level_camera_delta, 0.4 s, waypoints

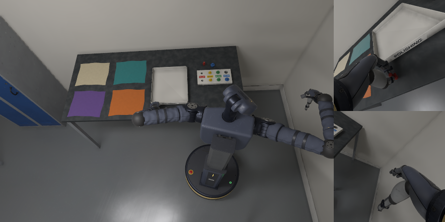R 798 1398 757, 0 100 0, 27 0 96, 96, tips 15 -12 123, 21 106 124, 4 106 125, -13 107 122, -28 104 102. L -232 1686 886, 0 100 0, 5 0 -100, 5, tips 15 -36 124, 24 -56 125, 7 -56 125, -10 -40 59, -21 -40 53. Base. Camera 1734, -8 88 46, 100 9 0

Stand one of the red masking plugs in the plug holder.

R500500500 L504460503500500500495t502487496i498507497m499507496r499498498l500499498 B500500500
